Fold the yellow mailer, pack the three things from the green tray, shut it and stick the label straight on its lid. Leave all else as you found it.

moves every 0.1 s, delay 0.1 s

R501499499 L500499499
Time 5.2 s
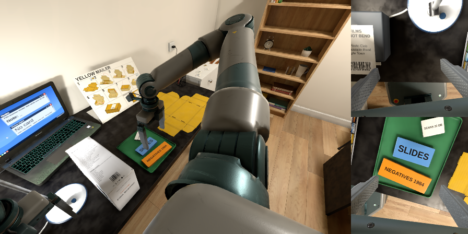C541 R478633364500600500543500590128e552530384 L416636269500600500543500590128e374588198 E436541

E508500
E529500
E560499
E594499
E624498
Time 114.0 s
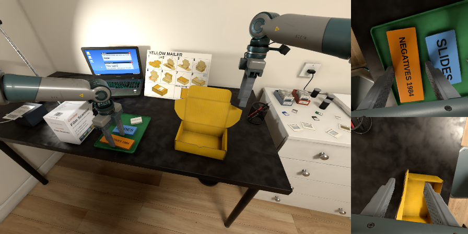C540 R569589377497599488475488404060e612524310 L432637367500600500530500595065e369543317 E512540

L501503499500501500496
hold
L500500499500500500496
hold
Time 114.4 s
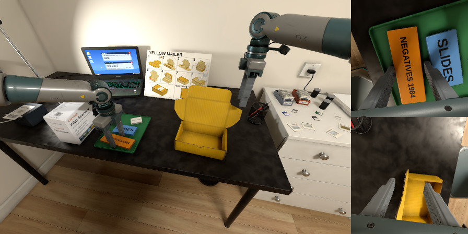C540 R569589377497599488475488404060e612524310 L432639367500600500531500595056e369543317 E512540

L500499499500500500496
hold
L501499499500500500496
hold
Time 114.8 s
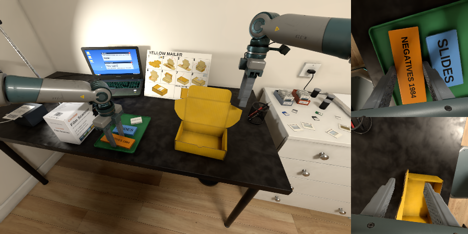C540 R569589377497599488475488404060e612524310 L432639367500600500530500595054e369543317 E512540

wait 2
L502486499
L505471499
L515454499
L528444498500499500500
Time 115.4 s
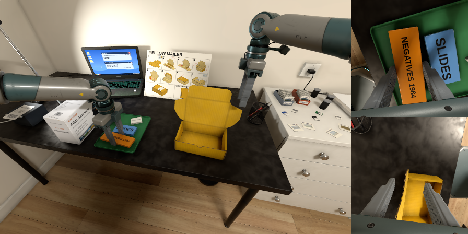C540 R569589377497599488475488404060e612524309 L433635367500600500530500595054e369542317 E512540

L544442498e527468518
L559446499500498501500
L571461498
L580476498500498500500
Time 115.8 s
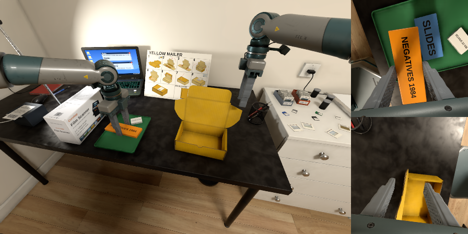C540 R569589377497599488475488404060e612524310 L449617367500600500529500596054e378532323 E512540

L585488498500498500500e568484541
L588495498e571488539
L589498497e577491537
L589500496500498499500e579495533
